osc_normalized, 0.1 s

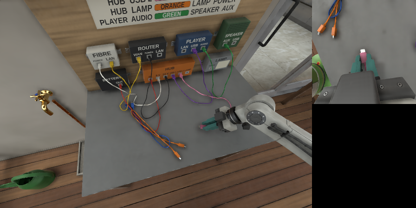R 683 -110 45, 17 51 -84, 95 -32 0, 16. Base. Head -14 57. Camera 510 178 602, 53 -13 -84, -24 -97 0

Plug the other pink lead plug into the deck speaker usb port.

[0.038, -0.068, 0.118, 0.007, -0.004, -0.080, 1.00, 0.000, 0.000, 0.000, 0.000, 0.000]
